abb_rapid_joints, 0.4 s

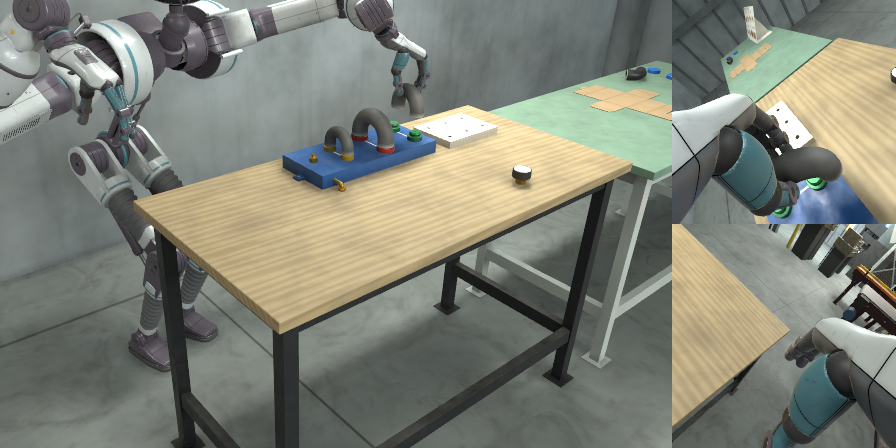R joints 13 75 69 127 90 -102 24, 460 -519 1129, 0 0 -100, 100 0 0, 119, tips 21 -14 152, 30 130 154, 6 130 155. L joints 146 53 -98 108 70 -110 110, 746 326 1051, 1 -1 -100, -45 -89 0, 35, tips 21 -31 153, 34 -87 154, 9 -87 154. Torso joints 313. Base. Camera 1589 -1395 1640, -47 74 -48, 84 54 2
T_ROB_R: MoveAbsJ [13.2,75.3,68.5,127.2,89.5,-102.0,24.0], vmax, fine, tool0;
T_ROB_R: g_MoveTo 119.0;
T_ROB_R: Set_thumb [21.3,-13.6,151.9];
T_ROB_R: Set_index [30.0,129.6,153.6];
T_ROB_R: Set_middle [5.7,130.3,154.5];
T_ROB_L: MoveAbsJ [145.6,53.0,-97.9,108.0,69.9,-109.6,110.4], vmax, fine, tool0;
T_ROB_L: g_MoveTo 35.4;
T_ROB_L: Set_thumb [21.5,-31.2,153.0];
T_ROB_L: Set_index [34.0,-86.9,154.5];
T_ROB_L: Set_middle [9.2,-87.3,154.2];
Set_torso [313.4];
Set_base [0.0,0.0,0.0];

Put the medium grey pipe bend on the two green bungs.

T_ROB_L: MoveAbsJ [147.0,56.3,-103.7,110.0,71.2,-109.9,117.8], vmax, fine, tool0;
T_ROB_L: g_MoveTo 20.6;
T_ROB_L: Set_thumb [25.5,-65.2,141.0];
T_ROB_L: Set_index [32.0,-69.2,149.6];
T_ROB_L: Set_middle [8.2,-69.8,148.1];
